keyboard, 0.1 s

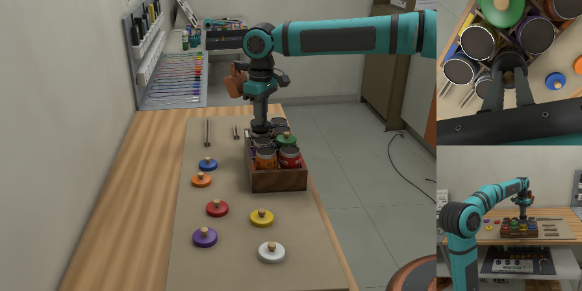R 99 464 1030, 0 100 0, -60 0 -80, 16. Camera 1466, -2 47 88, 100 5 0

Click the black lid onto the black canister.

> f1 x16
